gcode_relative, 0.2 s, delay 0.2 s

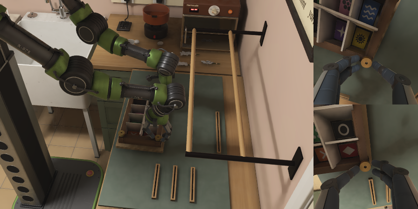R 599 -120 88, 5 0 -100, 100 -6 5, 27, tips 0 -22 144, 12 22 146, -12 21 147. L 604 121 88, 2 -5 -100, -25 97 -5, 26, tips 0 23 144, 12 -22 147, -12 -20 146. Base. Camera 682 -977 1091, -7 72 -69, 99 11 1

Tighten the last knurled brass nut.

T1 G91 G1 X0.5 Y-0.8 Z1.5 A-0.1 B0.1 C25.5 S28.4
T2 G91 G1 X0.1 Y-0.6 Z0.5 A-0.2 B0.0 C25.3 S29.3
T2 M100 (middle) 0.0 -1.0 -0.3
